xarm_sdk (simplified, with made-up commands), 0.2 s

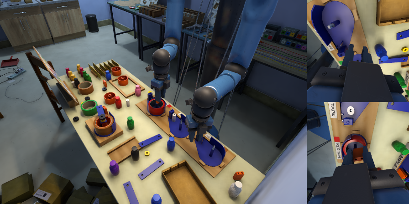R 372 11 124, 0 0 -100, 97 25 0, 27. L 405 282 92, 0 0 -100, 87 -50 0, 24. Base. Camera 829 532 694, -47 -59 -66, -78 62 0
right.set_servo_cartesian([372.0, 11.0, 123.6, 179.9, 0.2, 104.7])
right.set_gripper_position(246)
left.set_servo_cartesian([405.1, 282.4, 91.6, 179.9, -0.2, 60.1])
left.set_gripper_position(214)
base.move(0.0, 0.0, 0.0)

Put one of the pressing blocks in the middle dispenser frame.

right.set_servo_cartesian([362.2, 22.0, 122.2, 180.2, 0.1, 113.7])
right.set_gripper_position(8)
